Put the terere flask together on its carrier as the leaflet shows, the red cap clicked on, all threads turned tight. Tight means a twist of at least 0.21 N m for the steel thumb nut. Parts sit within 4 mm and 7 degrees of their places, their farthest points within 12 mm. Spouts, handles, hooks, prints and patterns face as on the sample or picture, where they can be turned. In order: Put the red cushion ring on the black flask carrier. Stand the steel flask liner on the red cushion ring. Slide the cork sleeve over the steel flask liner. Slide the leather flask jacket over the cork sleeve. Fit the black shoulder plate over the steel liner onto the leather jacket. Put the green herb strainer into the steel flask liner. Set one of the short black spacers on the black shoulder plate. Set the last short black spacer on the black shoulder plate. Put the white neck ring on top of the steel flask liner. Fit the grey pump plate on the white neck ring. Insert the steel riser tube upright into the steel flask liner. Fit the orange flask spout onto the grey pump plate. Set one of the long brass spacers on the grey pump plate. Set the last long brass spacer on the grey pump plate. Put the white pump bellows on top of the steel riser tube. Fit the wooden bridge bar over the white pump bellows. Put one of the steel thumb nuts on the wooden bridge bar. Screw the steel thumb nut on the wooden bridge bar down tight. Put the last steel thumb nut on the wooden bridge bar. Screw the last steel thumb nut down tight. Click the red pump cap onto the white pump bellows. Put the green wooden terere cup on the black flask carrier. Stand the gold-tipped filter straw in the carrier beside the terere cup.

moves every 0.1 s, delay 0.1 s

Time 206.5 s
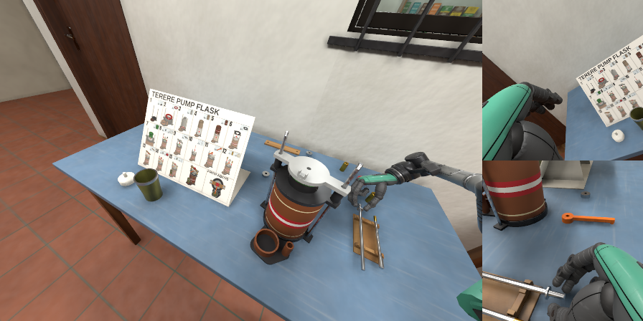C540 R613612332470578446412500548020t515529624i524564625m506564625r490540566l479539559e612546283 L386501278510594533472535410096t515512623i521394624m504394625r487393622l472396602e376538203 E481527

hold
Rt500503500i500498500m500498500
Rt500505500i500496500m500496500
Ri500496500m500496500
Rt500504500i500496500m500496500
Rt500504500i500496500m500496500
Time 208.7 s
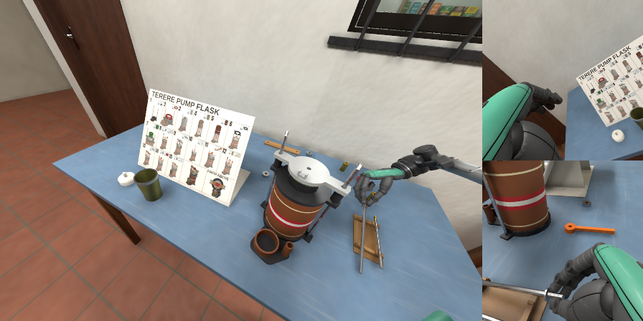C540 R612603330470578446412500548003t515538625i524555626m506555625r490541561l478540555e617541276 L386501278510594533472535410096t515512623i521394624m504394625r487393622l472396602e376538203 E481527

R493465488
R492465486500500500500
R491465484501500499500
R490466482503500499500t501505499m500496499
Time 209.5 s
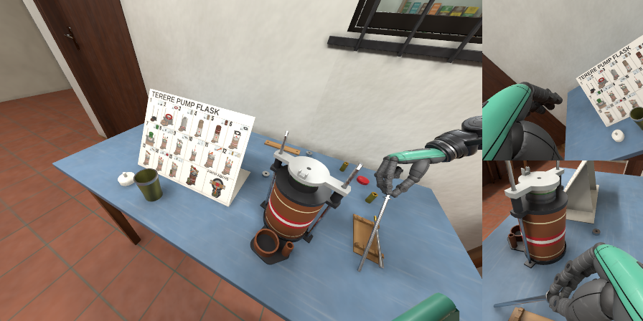C540 R605575318474584452412500548000t516539625i524554625m507554626r490541561l478540555e627537250 L386501278510594533472535410096t515512623i521394624m504394625r487393622l472396602e376538203 E481527

R488471479511500495500m500498499
R489472480512500494500
R490473482512500493500
R491474485513500493500
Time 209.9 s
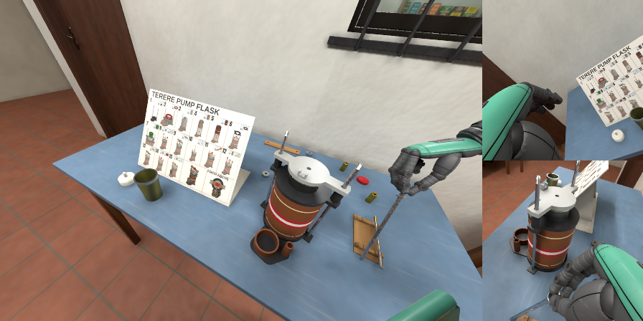C540 R600564309481592466412500548000t516540624i524553625m506554625r490542560l479540554e628538236 L386501278510594533472535410096t515512623i521394624m504394625r487393622l472396602e376538203 E481527

R492475487514500493500
R494477489513500493500
R496479492511500494500
R497482494509500495500
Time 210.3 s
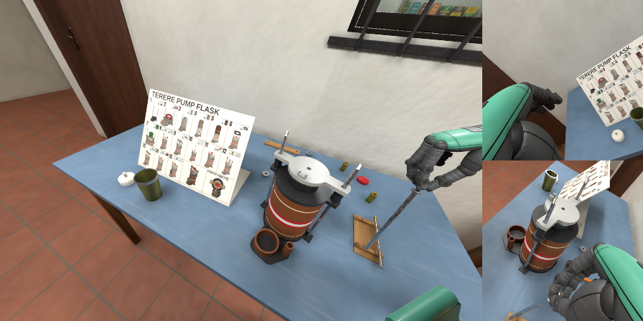C540 R597553304492599485413500548000t516540624i524553625m506554625r490542560l479540554e627540227 L386501278510594533472535410096t515512623i521394624m504394625r487393622l472396602e376538203 E481527

R497486496508500496500e499506496
R498489497506500497500
R499492498504500498500
R499495498503500499500
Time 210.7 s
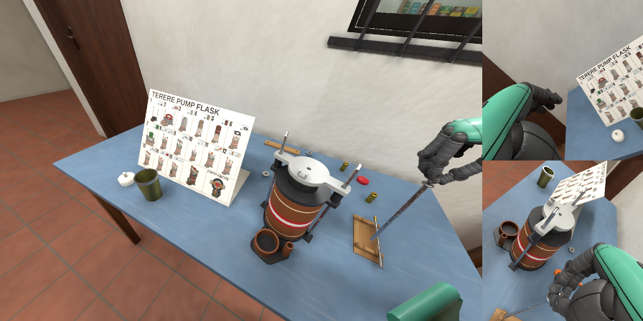C540 R596547303499600497413500549000t516540624i524553625m506554625r490542560l479540554e626542225 L386501278510594533472535410096t515512623i521394624m504394625r487393622l472396602e376538203 E481527

R500497499
hold
hold
hold
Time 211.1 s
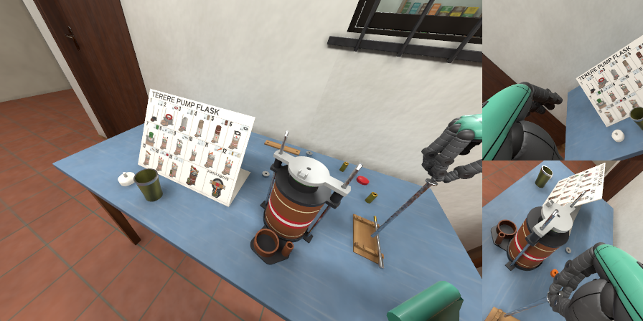C540 R596546303500600500413500549000t516540624i524553625m506554625r490542560l479540554e626542225 L386501278510594534472535410096t515512623i521394624m504394625r487393622l472396602e376538203 E481527

B502503496
B508511485
B516522470
B525533455
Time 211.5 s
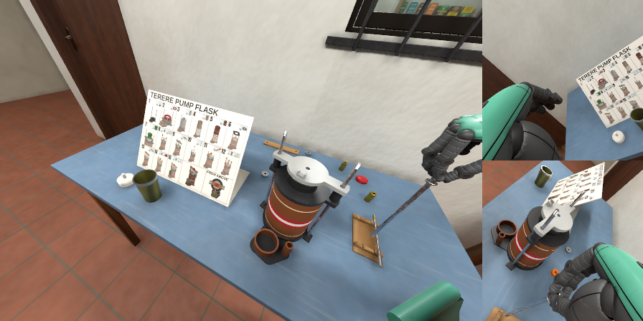C540 R596546303499600500413499549000t516540624i524553625m506554625r490542560l479540554e625542225 L386501278510594534472535411096t515512623i521394624m504394625r487393622l472396602e375538203 E481527

B532541444
R496499502500500499500 B537547436
B538549432
B538548432
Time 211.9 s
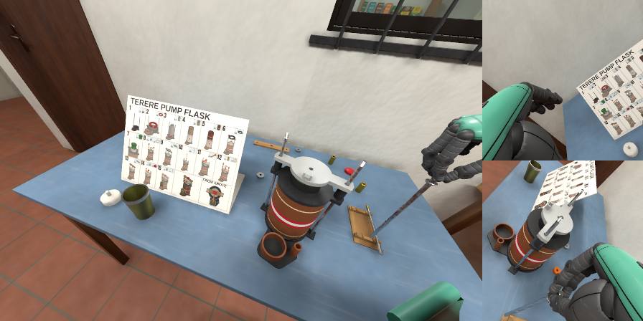C540 R596546303500600500413500549000t516540624i524553625m506554625r490542560l479540554e626542225 L386501278510594534472535410096t515512623i521394624m504394625r487393622l472396602e376538203 E481527

R501500500 B535544437
B530538447
B522529459
B514519474
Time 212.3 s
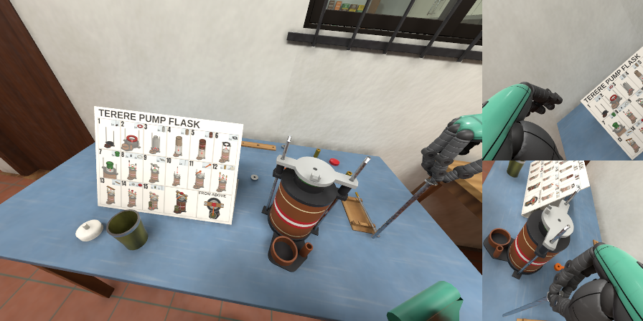C540 R596546303500600500413500549000t516540624i524553625m506554625r490542560l479540554e627542224 L386502278510594533472535410096t515512623i521394624m504394625r487393622l472396602e377538203 E481527

hold
hold
hold
hold
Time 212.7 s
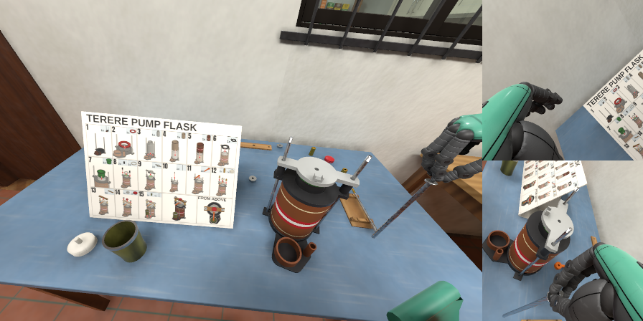C540 R596546303500600500413500549000t516540624i524553625m506554625r490542560l479540554e627542225 L386501278510594533472535410096t515512623i521394624m504394625r487393622l472396602e376538203 E481527

hold
hold
hold
hold
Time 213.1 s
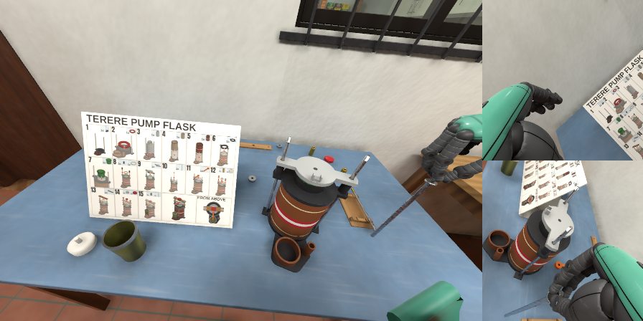C540 R596546303500600499413500549000t516540624i524553625m506554625r490542560l479540554e627542224 L386501278510594533472535410096t515512623i521394624m504394625r487393622l472396602e376538203 E481527

hold
hold
hold
R499497499
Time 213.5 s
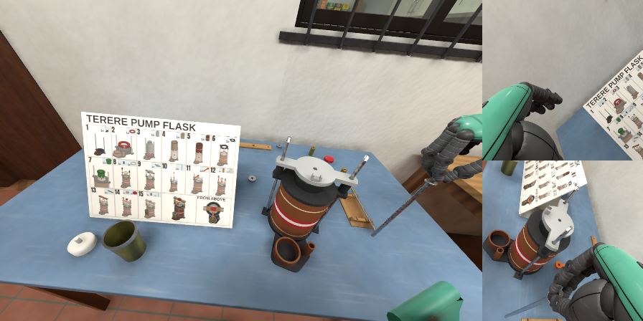C540 R596546303500600500413500549000t516540624i524553625m506554625r490542560l479540554e626542225 L386501278510594534472535410096t515512623i521394624m504394625r487393622l472396602e376538203 E481527

R497494498500499500500
R494488497
R490482496500498500500
R485475496501497500500
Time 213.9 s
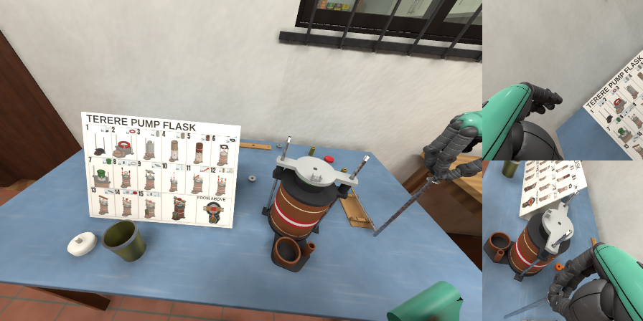C540 R595544302500600500412500548000t516540624i524553625m506554625r490542560l479540554e626542226 L386501278510594534472535410096t515512623i521394624m504394625r487393622l472396602e376538203 E481527

R480470497501497501500
R474463498500496501500
R469459499500496501500
R463456502500496500500
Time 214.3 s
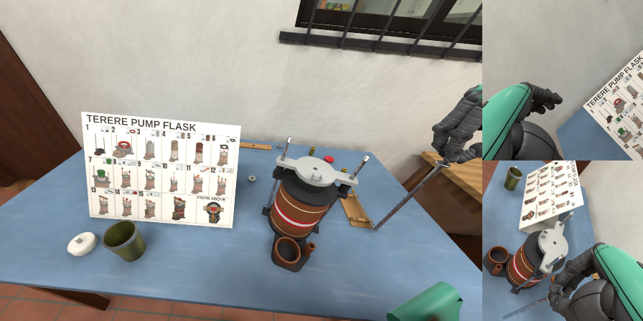C540 R587531301499600501410499544000t516540624i524553625m506554625r490542560l479540554e628538234 L386501278510594534472535410096t515512623i521394624m504394625r487393622l472396602e376538203 E481527

R459455505500496500500
R456455509501496501500
R455457513501495501500
R458463517500494501500e470480565
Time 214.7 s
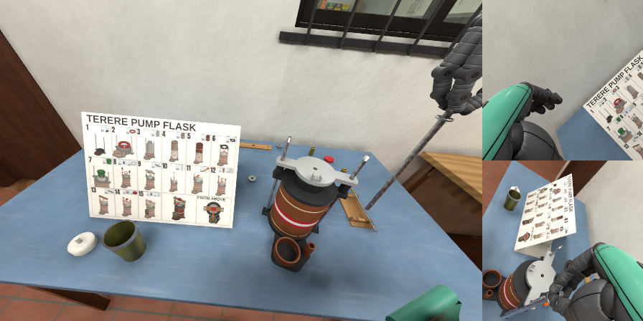C540 R570512303499600501408499538000t516540624i524553625m506554625r490542560l479540554e625531258 L386501278510594534472535410096t515512623i521394624m504394625r487393622l472396602e376538203 E481527

R462470520501493501500
R469479520501493501500
R476487519501493501500
R483493518501493501500
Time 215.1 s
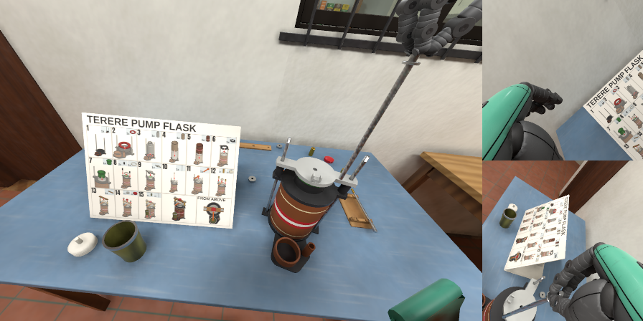C540 R554500311498600502404498529000t516540624i524553625m506554625r490542560l479540554e613524282 L386502278510594534472535410096t515512623i521394624m504394625r487393622l472396602e376538203 E481527

R489498516502493500500
R496503513501494500500
R500507510501495501500
R502508506501497501500
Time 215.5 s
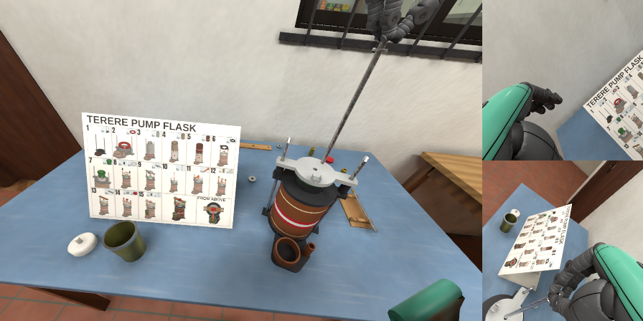C540 R549498318498600503402497520000t516540624i524553625m506554625r490542560l479540554e607522288 L386502278510594533472535410096t515512623i521394624m504394625r487393622l472396602e376538202 E481527

R502506502501498500500
R501503500
hold
hold
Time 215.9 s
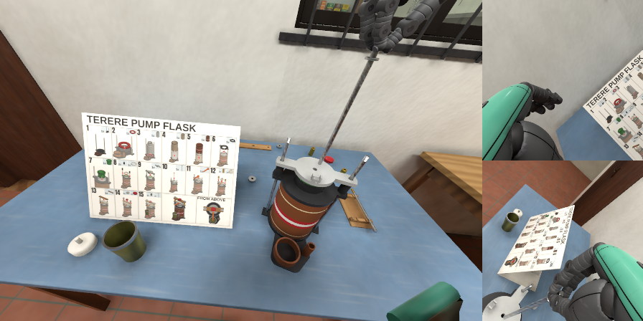C540 R549501319497600504401496516000t516540624i524553625m506554625r490542560l479540554e608524287 L386502278510594534472535410096t515512623i521394624m504394625r487393622l472396602e376538203 E481527

hold
R501500500499500501500
R501500500498500502500
R500501500498500503500
